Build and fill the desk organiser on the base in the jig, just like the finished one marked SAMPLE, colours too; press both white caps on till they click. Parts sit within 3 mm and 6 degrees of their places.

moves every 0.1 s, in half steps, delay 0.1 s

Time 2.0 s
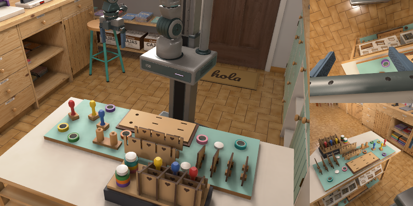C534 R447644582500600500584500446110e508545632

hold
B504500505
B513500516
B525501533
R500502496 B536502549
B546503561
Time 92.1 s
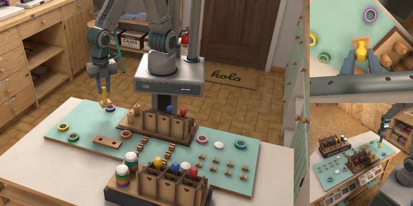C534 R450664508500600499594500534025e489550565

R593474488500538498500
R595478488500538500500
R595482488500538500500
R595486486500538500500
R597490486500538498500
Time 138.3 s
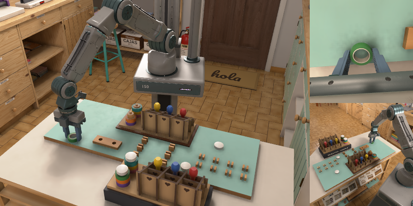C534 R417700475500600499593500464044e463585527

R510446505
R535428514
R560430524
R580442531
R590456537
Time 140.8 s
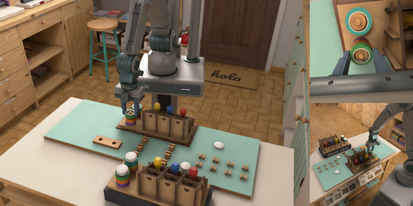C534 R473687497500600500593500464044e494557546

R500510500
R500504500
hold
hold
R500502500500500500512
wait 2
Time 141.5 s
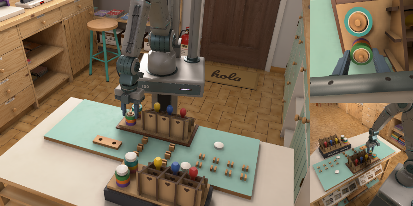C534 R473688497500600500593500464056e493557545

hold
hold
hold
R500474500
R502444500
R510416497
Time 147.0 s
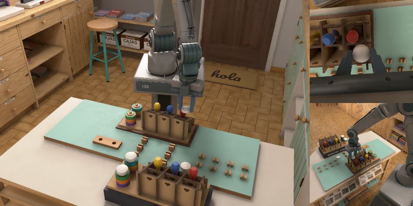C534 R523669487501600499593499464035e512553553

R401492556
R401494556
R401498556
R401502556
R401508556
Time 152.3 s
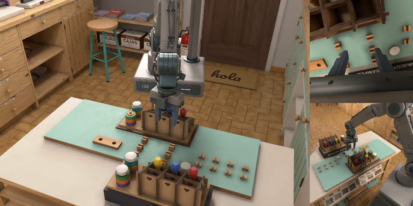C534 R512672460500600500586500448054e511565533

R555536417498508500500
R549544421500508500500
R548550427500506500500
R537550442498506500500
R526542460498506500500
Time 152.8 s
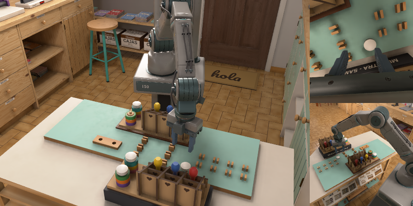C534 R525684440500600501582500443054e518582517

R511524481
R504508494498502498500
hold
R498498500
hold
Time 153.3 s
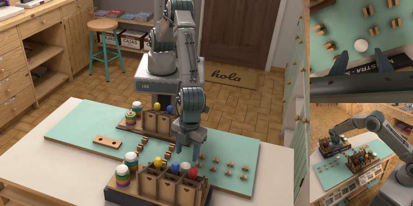C534 R526687437501600500581499441054e519585515

hold
hold
R498500500
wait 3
R500522500
R500546500
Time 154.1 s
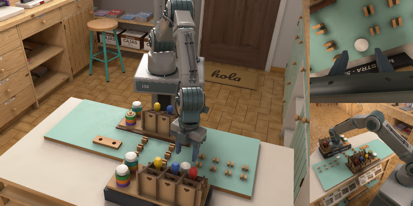C534 R526688437501600499581499441054e519586514

R500558500
R500550500
R500534500
R500518500
R500508500
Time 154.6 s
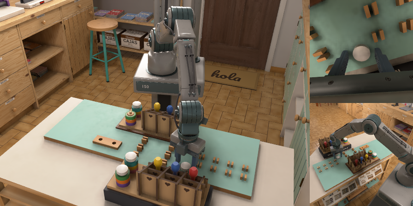C534 R526699437501600500581499441054e520591511

hold
hold
R500498500500500500460
R500500500500500500460
R500500500500500500460
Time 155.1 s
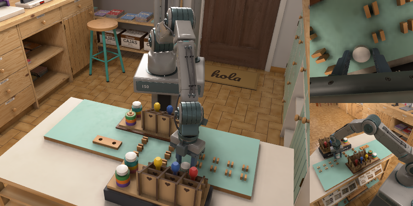C534 R526700437501600500581499441035e520591511

R500502500500500500490
R500502500500500500490
R500502500500500500490
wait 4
R498474502500496500500
R494444506500494500500
R483416519500492500500
R470410534500492500500
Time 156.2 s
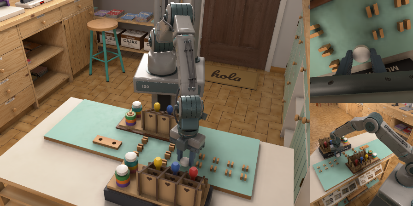C534 R525690439501600499583499444035e518585515

R455416549502492500500
R444428561502492500500
R434444572502492502500
R431456578500492502500
R429468580500492500500
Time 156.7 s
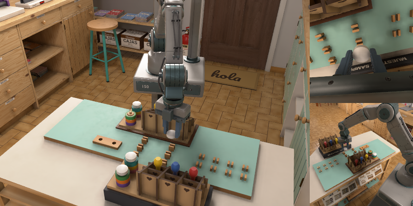C534 R510672455500600499587499451035e510566531

R427476581502492500500
R425482583502492500500
R427488585502492500500
R425494585502494500500
R425500583502494500500
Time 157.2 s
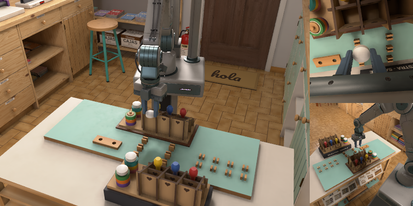C534 R490668477501600499590499457035e502556547

R425506583500492500500
R429510580500492500500
R440512568502492502500
R455514549502492502500
R475510526
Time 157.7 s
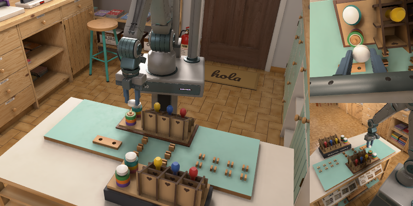C534 R474670496500600500593500464035e496552557

hold
R500500502500500500500
hold
hold
R502522500
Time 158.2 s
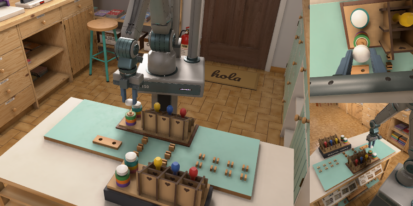C534 R473671497500600500593500464035e496551557

R502544500
R502548500
R500536500
R500526500
R500518500
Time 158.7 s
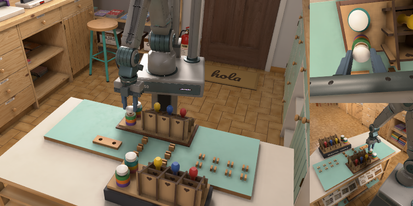C534 R473681497500600500593500464035e494554550

R500514500
R500510500
R500508500
R500506500
hold
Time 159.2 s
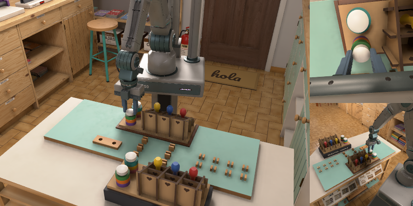C534 R473683497500600500593500464035e494555549

hold
R500510500
R500514500
R500516500
R500520500
hold
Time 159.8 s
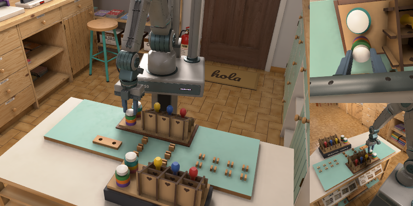C534 R473683497500600499593500464035e494556548

hold
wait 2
R500508500
R500502500500500500512
R500500500
hold
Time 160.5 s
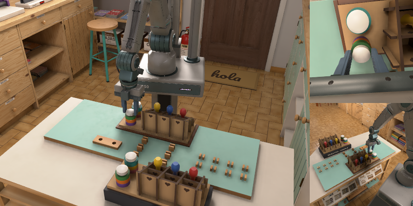C534 R473684497500600499593500464047e494556548

hold
hold
hold
R500474500
R502446502
R508420506
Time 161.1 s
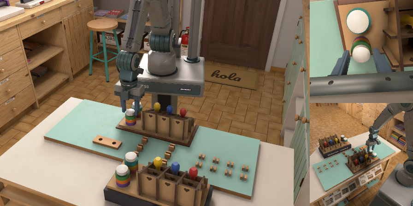C534 R473680497500600499593500464047e495553552

R517408511502500500540
R529406518502500500540
R544414527500500500529
R560432538
R571452544
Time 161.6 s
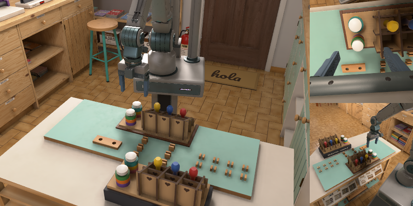C534 R481657502500600499593500464090e502546573

R565474540
R552490531
R529498516
R510500505
hold
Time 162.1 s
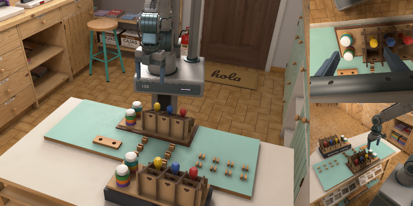C534 R494652510500600499593500464090e504545583

hold
hold
hold
hold
hold
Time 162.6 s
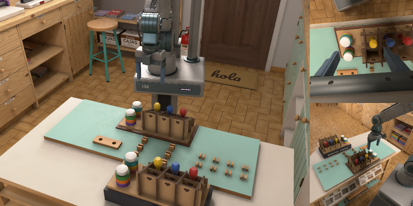C534 R494652510500600500593500464090e504545583

hold
hold
hold
hold
hold
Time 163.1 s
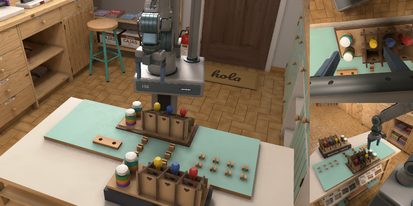C534 R494652510500600500593500464090e504545583

done
